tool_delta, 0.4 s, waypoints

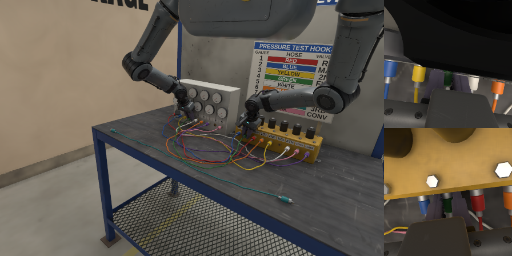R 304 435 1034, 4 91 41, 77 23 -60, 16. L 12 434 1265, 32 85 42, 79 0 -61, 16. Base. Camera 492, 2 37 93, 100 -5 0

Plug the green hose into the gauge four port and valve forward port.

R496500497500500500512 L497501496500500500512
